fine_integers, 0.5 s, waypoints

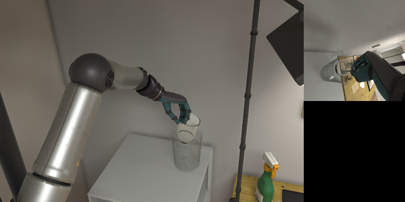R 318 594 212, 24 -18 -95, 82 56 10, 0, tips 16 42 122, 19 56 124, 5 54 123, -12 56 122, -27 56 109. Camera 403 -401 883, -15 85 -50, 99 14 -6
31775,59372,21221,13415,25069,-681,0,1590,4225,12240,1930,5598,12436,451,5405,12306,-1203,5599,12173,-2728,5576,10871

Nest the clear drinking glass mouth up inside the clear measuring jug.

31762,59288,14729,13470,25603,-1865,0,1290,6226,11340,2034,4082,11784,470,4918,12025,-1140,5094,11973,-2721,5572,10872
